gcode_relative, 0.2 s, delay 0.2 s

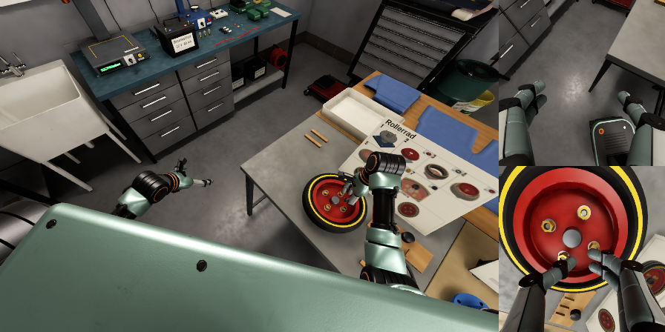R 471 -293 119, 1 0 -100, 99 -13 1, 17, tips 0 -17 145, 12 17 146, -12 18 147. L 403 300 150, 60 -11 -79, -18 -98 0, 107, tips 0 63 145, 12 -61 147, -12 -62 147. Base. Camera 120 17 797, 50 12 -86, 23 -97 0

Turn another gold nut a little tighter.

T1 G91 G1 X-8.3 Y-1.6 Z-16.0 A-0.1 B-0.3 C-1.5 S18.5
T2 G91 G1 X0.0 Y0.0 Z0.0 A0.0 B0.0 C0.0 S106.9
